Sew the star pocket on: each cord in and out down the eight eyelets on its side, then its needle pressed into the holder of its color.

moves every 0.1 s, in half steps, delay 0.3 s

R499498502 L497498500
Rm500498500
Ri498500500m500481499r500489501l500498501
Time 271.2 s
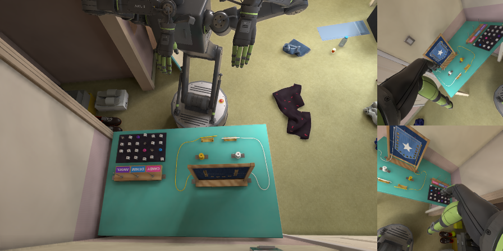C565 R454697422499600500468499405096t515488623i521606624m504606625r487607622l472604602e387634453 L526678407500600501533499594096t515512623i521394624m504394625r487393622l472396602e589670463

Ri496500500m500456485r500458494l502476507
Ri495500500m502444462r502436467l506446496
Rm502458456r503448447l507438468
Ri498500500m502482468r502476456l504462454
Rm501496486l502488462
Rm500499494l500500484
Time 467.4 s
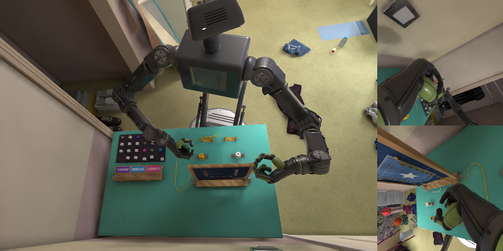C565 R471752336593530523499564423006t517532606i518562608m507543574r490541566l479539560e381732405 L527688299415487550552493585000t518462606i519448608m506455563r490457556l478458551e600740354

L497502510
L498500513
L500500514
L501500513
L500510510
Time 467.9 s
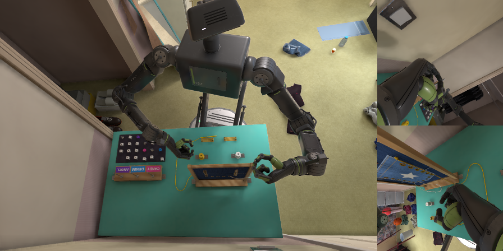C565 R471752336593530523499564423006t517532606i518562608m507543574r490541566l479539560e381732405 L527691300415486551552502586000t518462606i519448608m506455563r490457556l478458551e597744355

L501524506501500496500
L500540503503500492500
L502556501505500489500
L503566500507502487500
L504564501507502487500
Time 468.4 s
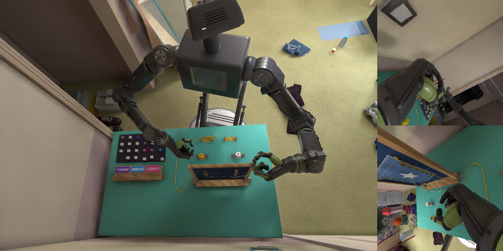C565 R471752336593530523499564423006t517532606i518562608m507543574r490541566l479539560e381732405 L527693302415486551551502586000t520462606i519448608m506455563r490457556l478458551e597746358

L504558501505500489500t498493496i502509493
L503550502504500491500
L502532501
L502518501502500497500
hold
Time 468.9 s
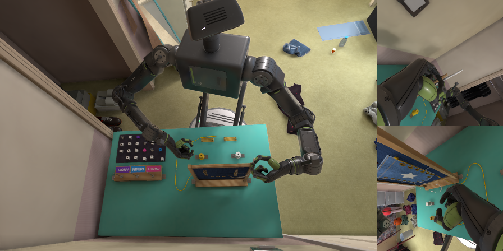C565 R471752336593530523499564423006t517532606i518562608m507543574r490541566l479539560e381732405 L528707302414492551551493585000t521462607i519448608m506455563r490457556l478458551e598747363

hold
hold
L500484503498496499500
L502460501496492499500t497493496
L501430498492488501500
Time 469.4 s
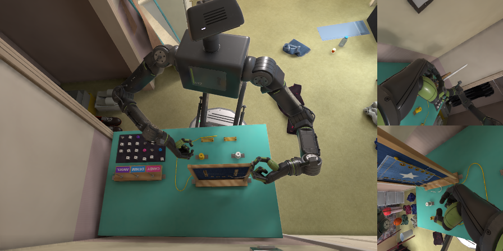C565 R471752336593529523499564423006t517532606i518562608m507543574r490541566l479539560e381732405 L528710302414493551551491585000t521462607i519448608m506455563r490457556l478458551e599748364

L500410497487484501500
L498396496486480500500
L498392496487478501500
L499390494484478501500
L497390493484478501500e531436470
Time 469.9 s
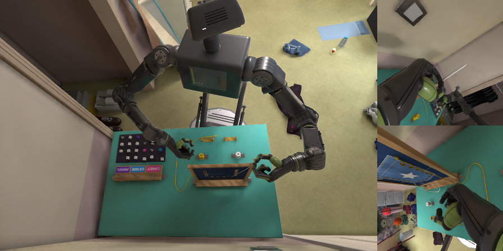C565 R472752336593530523499564423006t517532606i518562608m507543574r490541566l479539560e381732405 L528697301410496543544497590000t520462606i519448608m506455563r490457556l478458551e601744361

L496392492483476503500
L496392492482474502500
L496392492482474502500
L494392491482474502500
L494394491482472502500
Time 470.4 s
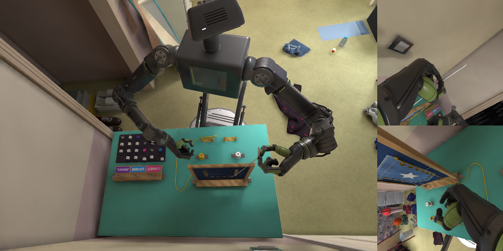C565 R472752336593530523499564423006t517532606i518562608m507543574r490541566l479539560e381732405 L527666297402501522522512597000t520462606i519448608m506455563r490457556l478458551e610723351

L495396489482472502500e493436465
L495398489482472502500e463460442
L492396487482470502500e450462432
L492394487480470503500t497493496i502510492
L491394489479470502500
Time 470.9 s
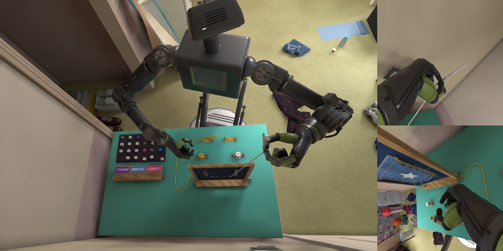C565 R472752336593530523499564423006t517532606i518562608m507543574r490541566l479539560e381732405 L526640293400502499500528596000t520462606i519448608m506455563r490457556l478458551e613705346

L493400490480470500500
L491410491482472502500
L493430493484478501500
L493450495489484502500
L498472499
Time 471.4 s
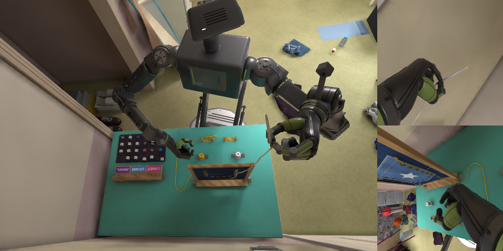C565 R471752336593530523499564423006t517532606i518562608m507543574r490541566l479539560e381732405 L524613287404499472475545586000t518462606i520448608m506455563r490457556l478458551e599692330

L500490503497496500500
hold
L499500504500500500500
hold
hold
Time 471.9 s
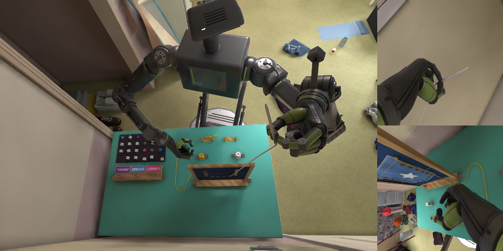C565 R471752336593530523499564423006t517532606i518562608m507543574r490541566l479539560e381732405 L523601285408496461464552578000t517462606i520448608m506455563r490457556l478458551e592685325

R506500499490496500500 L493516500500502493500
R511502498479490502500 L488538496499504484500
R517504497472488505500 L481560492499508477500
R518504496468486507500 L475578490498510472500
R519504494467486506500e506506495 L473590490496510470500e533534523
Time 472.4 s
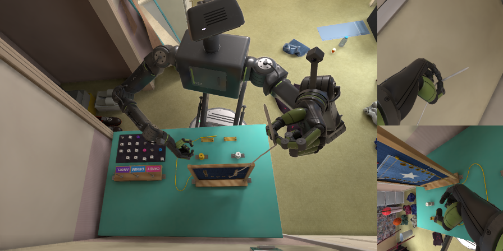C565 R472752336592530523500562421006t517532606i518562608m507543574r490541566l479539560e381732405 L522603285408497461466552578000t517462606i520448608m506455563r490457556l478458551e592686325

R519504494467486506500e509508494 L473596490495512469500
R518504496465484507500 L473598490494514471500
R518504496467484506500 L475598490493516473500
R518504496467486506500 L476598493491518474500
R518504496467486506500 L476600493490518476500
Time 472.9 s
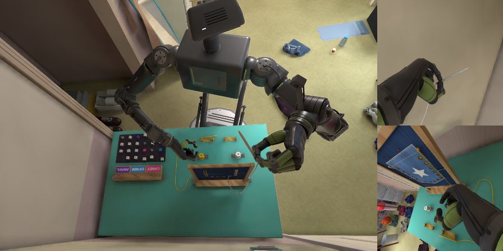C565 R477754334587543525510534406006t517532606i518562608m507543574r490541566l479539560e384735404 L515629282407522470490561578000t517462606i520448608m506455563r490457556l478458551e601696332

R516504494467486506500 L476602493489518477500
R517504493467486506500 L479600492488520479500t501493497
R517504493467486506500 L480602493487522481500
R517504493467486506500 L479602495487522483500
R519506494467486506500 L481602496486522485500
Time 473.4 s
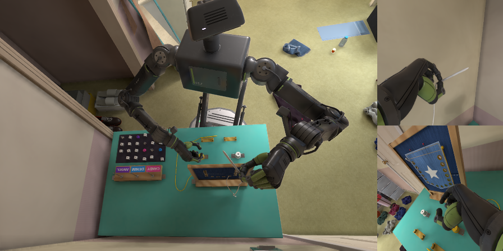C565 R482756331581555521522504403006t517532606i518562608m507543574r490541566l479539560e388739402 L509658279410541483517567572000t517462606i520448608m506455563r490457556l478458551e606705337

R517506493467486506500 L482602497483524486500
R517504493467486506500 L482604497483526486500
R517504493467486506500 L482604497485526487500
R516506492467486506500 L485604497484526488500e458558497
R517506493467486506500 L485604497483528490500e457552499
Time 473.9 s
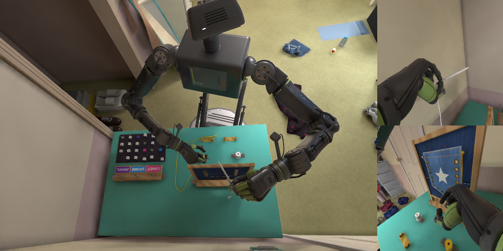C565 R486758329576564513534478409006t517532606i518562608m507543574r490541566l479539560e390741400 L506684278414550494538571559000t518462606i520448608m506455563r490457556l478458551e603717339

R517506493467486506500 L487604498481528492500
R517504493467486506500 L486604500483528493500
R517506490465486507500 L487604501483530493500
R517506490465486507500 L488604499482532494500
R517506490467486506500 L488604499483532496500
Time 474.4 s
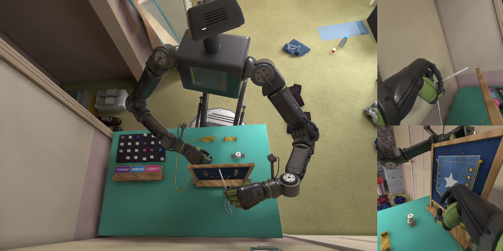C565 R492760325571571500549452427006t517532606i518562608m507543574r490541566l479539560e396745398 L502717277420559508558574533000t518462606i520448608m506455563r490457556l478458551e588735338

R517508490467486506500 L487604501483530496500
R517506490465486507500 L490596500483530496500
R519506491465486507500 L492588501485528497500
R517508490467486506500 L493566503487520498500
R517508490467486506500 L495546504491514499500
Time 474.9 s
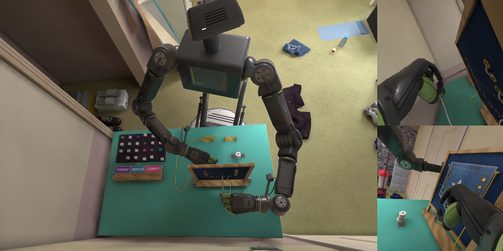C565 R496763321567573486560435453006t517532606i518562608m507543574r490541566l479539560e404751396 L499746277426564521566575503000t518462606i520448608m506455563r490457556l478458551e572739333

R514504490472488505500 L498520503
R512504494478492504500 L499504502498502499500
R505500496486496502500
hold
R498498503 L498496503
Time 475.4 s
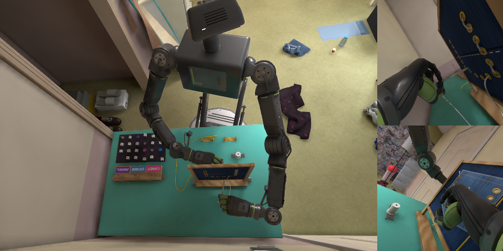C565 R501765317566571475567429479006t517532606i518562608m507543574r490541566l479539560e411754394 L498760277430566527566574488000t518462606i520448608m506455563r490457556l478458551e564737329

hold
hold
R499498502
hold
hold
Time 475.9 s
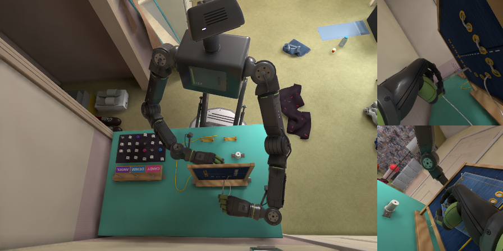C565 R501765317566570471568429484006t517532606i518562608m507543574r490541566l479539560e412755394 L498760277430567527566574488000t518462606i520448608m506455563r490457556l478458551e563737329

hold
hold
hold
hold
hold
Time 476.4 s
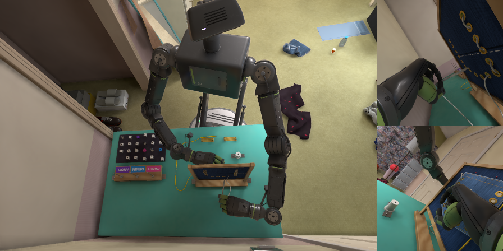C565 R501765316566570471569429484006t517532606i518562608m507543574r490541566l479539560e412755394 L498760277430567527566574488000t518462606i520448608m506455563r490457556l478458551e563737329

hold
hold
Lt502493497
hold
hold
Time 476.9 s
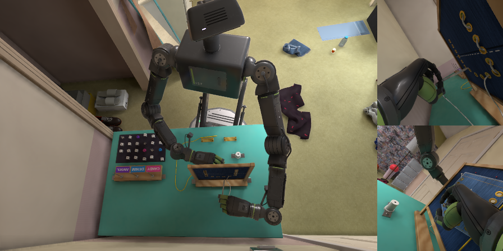C565 R501765316566570471569429484006t517532606i518562608m507543574r490541566l479539560e412755394 L498760277430567527566574488000t518462606i520448608m506455563r490457556l478458551e563737329

hold
hold
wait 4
L497514500500498500500
L497532498500496500500
L497540498500496500500
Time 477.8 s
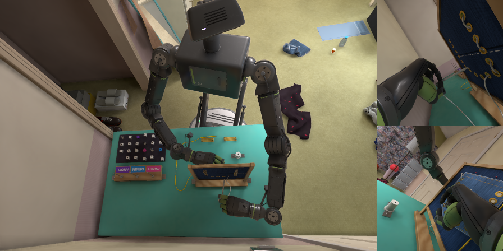C565 R501765316566570471569429484006t517532606i518562608m507543574r490541566l479539560e412755394 L498760277430567527566574488000t518462606i520448608m506455563r490457556l478458551e563737329

L499538502498496499500
L501526513498496499500
L503510524e528522520
L506500526
L505498523
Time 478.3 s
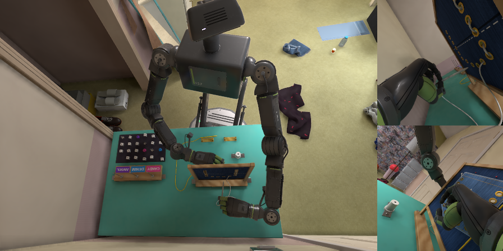C565 R501765316566570472569429484006t517532606i518562608m507543574r490541566l479539560e412755394 L498769276430567524567574490000t518462606i520448608m506455563r490457556l478458551e560737328

L502498521
L499498522
L499498526500506500500
L499496529498512499500
L497496535496516499500
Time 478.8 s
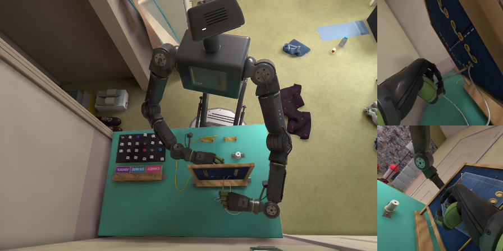C565 R501765316566570472569429484006t517532606i518562608m507543574r490541566l479539560e412755394 L499770283430567524567574490000t518462606i520448608m506455563r490457556l478458551e568743335

L497496539496520499500
L500498542498516499500
L505498541500508500500
L510500537
L511498533500502500500
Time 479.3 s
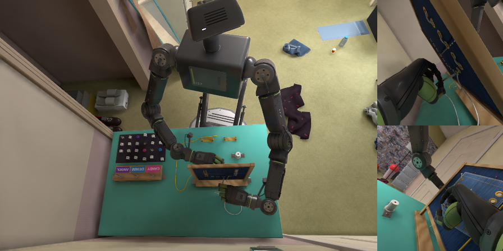C565 R501765316566570471569429484006t517532606i518562608m507543574r490541566l479539560e412755394 L499770291434568531565573479000t518462606i520448607m506455563r490457556l478458551e569744336

L505498521
hold
hold
hold
hold
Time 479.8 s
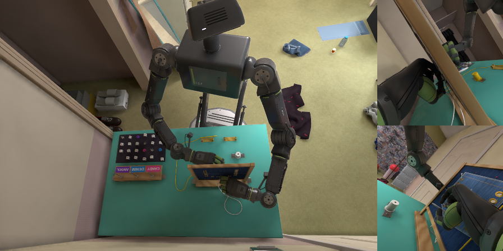C565 R501765316566570471569429484006t517532606i518562608m507543574r490541566l479539560e412755394 L501770298434568533565573478000t518462606i520448607m506455563r490457556l478458551e574747341

hold
hold
hold
hold
hold
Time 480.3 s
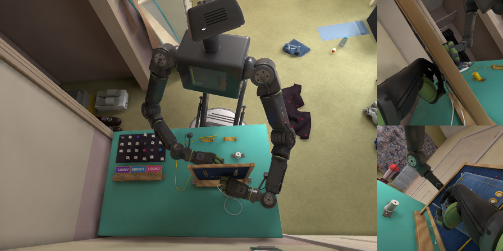C565 R501765316566570471569429484006t517532606i518562608m507543574r490541566l479539560e412755394 L501770298434568533565573478000t518463606i520448608m506455563r490457556l478458551e574747341

hold
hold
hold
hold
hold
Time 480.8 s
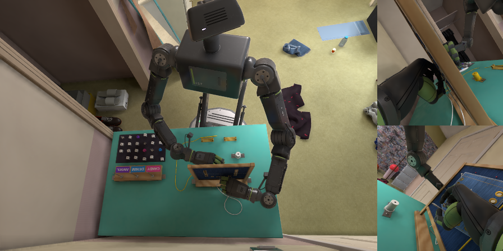C565 R501765316566570471569429484006t517532606i518562608m507543574r490541566l479539560e412755394 L501770298434568533565573478000t518463606i520448607m506455563r490457556l478458551e574747341

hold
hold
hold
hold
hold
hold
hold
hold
Lt502492497
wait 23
R514500498497504500500
R529502494494508501500
R532504493494508501500e517502490
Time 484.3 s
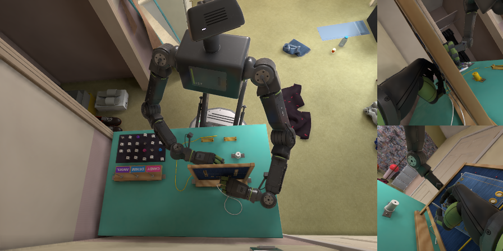C565 R501765316566570471569429484006t517532606i518562608m507543574r490541566l479539560e412755394 L501770298434568533565573478000t519462606i520448608m506455563r490457556l478458551e574747341

R527506493494506501500
R520512492
R516512494
R508506499
hold
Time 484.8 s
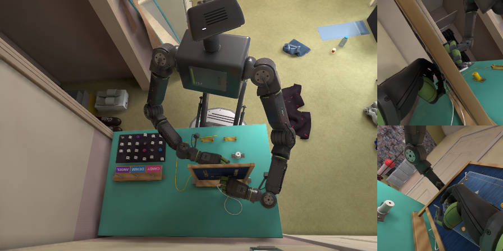C565 R509767313564569465568429484006t517532606i518562608m507543574r490541566l479539560e417756392 L501770298434568533565573478000t519462606i520448608m506455563r490457556l478458551e574747341

hold
Rt500505500i500495500
hold
Ri500495500
Ri501495500
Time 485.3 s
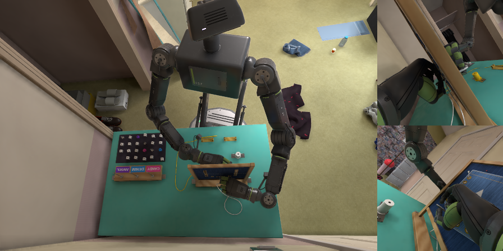C565 R510768313564569465568429483005t517532606i518562608m507543574r490541566l479539560e418757392 L501770298434568533565573478000t519462606i520448608m506455563r490457556l478458551e574747341

Ri501495500
Rt500501500i501495499
Rt500499499i500498498
Rt501503497i501496497m500500498r500500498l500500498
Rt501507495i501493495m500500497r500500497
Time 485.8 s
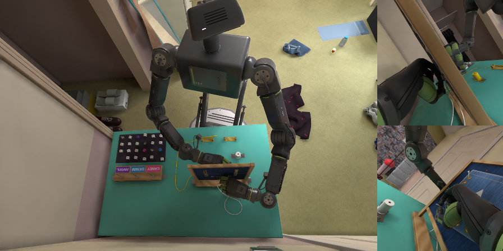C565 R510768313564569465568429483000t517537606i519554609m507543574r490541566l479539560e418757392 L501770298434568533565573478000t519462606i520448608m506455563r490457556l478458551e574747341

Ri501494497m500500497l501500497
Rt501509496i501492496m500500497r500500497
Rt501509496m500500497r500500497l501501497
Rt501510495i502491495m500500497
Rm500500497r500500497l500500498
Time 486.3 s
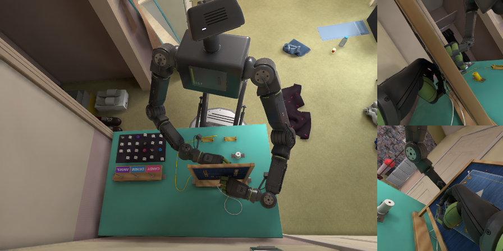C565 R510768313564569465568429483000t518537605i519552607m507544570r490540563l479539557e418757392 L501770298434568533565573478000t519462606i520448608m506455563r490457556l478458551e574747341

Rm500500497l500500498
Rm500500497r500501497l500500498
hold
Rm500501497r499501498l500501498 Lt502494497i501507495
Lt501498499i500503498
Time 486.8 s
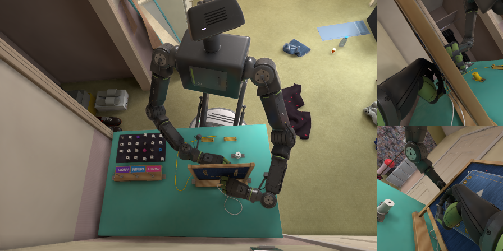C565 R510768313564569465568429483000t518537606i519552608m507544566r491540559l479540554e418757392 L501770298434568533565573478000t519462606i520448607m506455563r490457556l478458551e574747341

Lt499501500i499499500
Rr500501499l500501499 L501498506t499503500i498497500
Lt499506500i499495500
Li498490500m500501505r500502504l500502504
R499498502 Lt499503500i498492500m500500506r500501503l500501503
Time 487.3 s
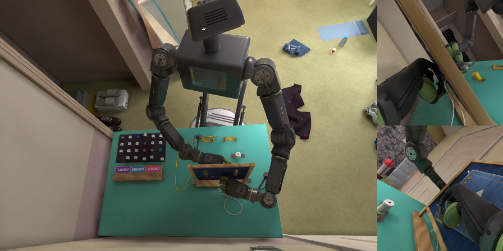C565 R510768313564569465568429483000t518537606i519552608m507545563r490541557l478541551e418757392 L501770298434568533565573478000t519463606i520447608m506455563r490457556l478458551e574747341

Lt499500500i498496500m500500506r500502507l501502506
Lm500500506r500500504l501500503
Lm500501505r500500504l500500503
L502496501m500501504r500500502l500500502
L508486496r500500502
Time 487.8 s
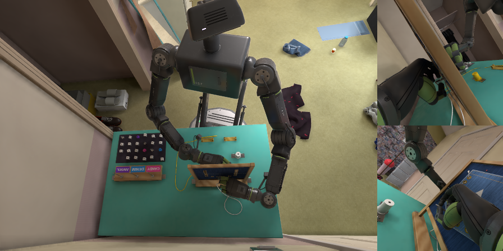C565 R510768313564569465568429483000t518537606i519552608m507545563r490542556l478542551e418757392 L501770298434568533565573478006t518468606i518438608m506455570r490459562l479460556e574747341

R501498506 L518476488
R505498521 L520470475r500501502l500500501
R509500539 L523468465500498500500
R512498553 L536466467502492501500
R511492557503500500500 L556464473505484503500l501501501e536484501
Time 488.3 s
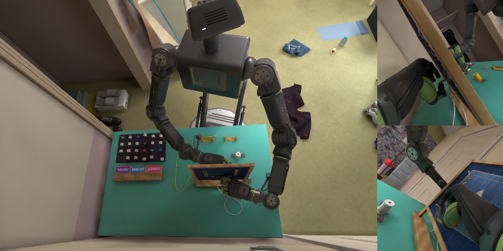C565 R510768314564569465568429483000t518537606i519552608m507545563r490542556l478542551e418757393 L504766295434568533565573478005t518468606i518438608m506457574r490459565l478460558e575745339

R500468544511502495500 L578458484509476509500e560490523
R484442526521502491500 L591454496511472513500e573498545
R471418509531502488500 L593448507510472514500
R464406502536502487500 L589444517508474516500
R460400498539502486500e458454470 L586442527504480515500
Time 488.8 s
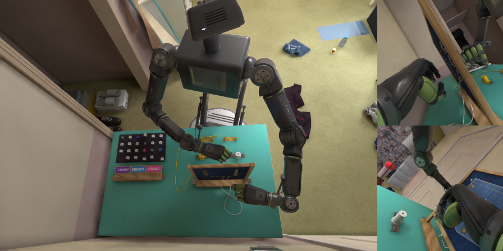C565 R512764326565569468566428478000t518537606i519552608m507545563r490542556l478542551e413757397 L518757288427563526563577491005t518468606i518438608m506457574r490460566l479461560e582742340

R459400495540504485500e462452470 L580448540501484513500e556496567
R459402493540504485500 L570464560495492507500e547502573
R458404490538504485500 L560486577490502497500
R458404487538502485500 L542514586487510483500
R457404484540502485500 L524540586484518474500
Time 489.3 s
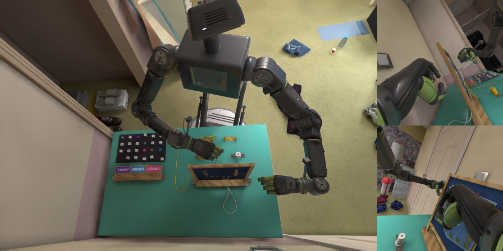C565 R502739326573568491557433452000t518537606i519552608m507545563r490542556l478542551e402747391 L542743294416552512553584507005t518468606i518438608m506457574r490460566l479461560e602741357

R457406481540504485500 L516552578485522470500e532476538
R456408479539504483500 L511552567488522469500
R456410476539502483500 L508542550491518474500
R455410473540502485500 L507528535493514483500
R455412470540504485500e487442474 L503514520
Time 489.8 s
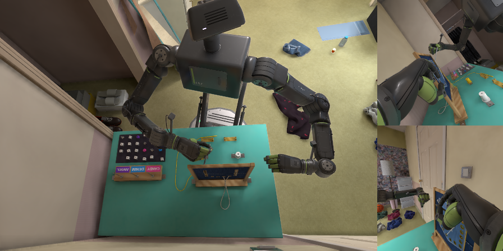C565 R490711322582555514546451426000t518537606i519552608m507545563r490542556l478542551e394732383 L552753317431571515570570486005t518468606i518438608m506457574r490460566l479461560e614736375

R454414467543504484500e491444474 L500504507500502497500
R453422462546504484500e500450473
R457434457546504484500e504456473
R469466458542504483500
R481500464535502486500
